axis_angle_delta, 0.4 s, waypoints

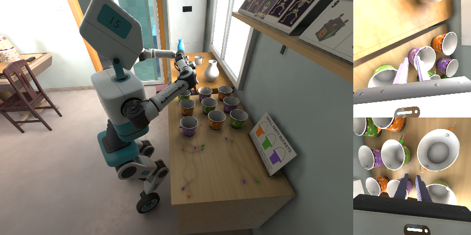R 564 -5 140, 30 -28 -91, -67 62 -41, 24. L 657 100 140, 34 -32 -88, 65 -60 47, 24. Base. Camera -87 -797 799, 39 64 -67, 84 -55 -4

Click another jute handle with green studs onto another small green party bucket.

right position: -2.5 -4.1 2.2; rotation: 0.64 0.09 -0.76 4.9
left position: -4.7 0.6 0.0; rotation: 0.53 0.01 -0.85 13.0
base: 0.0 0.0 0.0
